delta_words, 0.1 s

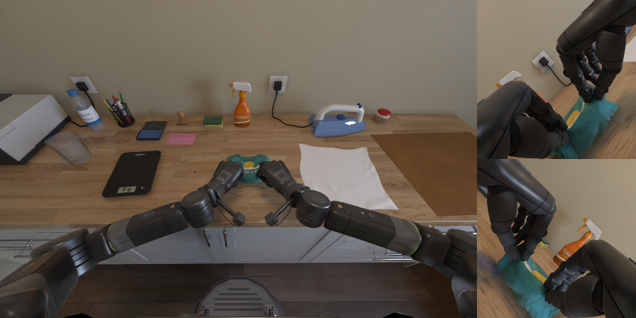R 80 506 378, -24 80 56, -42 -60 68, 0, tips 15 41 125, 23 53 127, 4 55 125, -12 47 122, -27 49 109. L 3 506 378, 24 80 55, -42 60 -68, 0, tips 15 -41 125, 20 -54 127, 4 -51 125, -13 -47 121, -28 -49 109. Base. Head 0 48. Camera 1481, 0 74 67, 100 0 0

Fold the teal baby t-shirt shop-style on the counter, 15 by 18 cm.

R left 1 down 12 near 15 tipaway 0t502523490i497485494m500495498r500501500l499501500 L left 1 down 12 near 15t502477490i499516494m500505498r500500500l500500500 B500500500 E499499
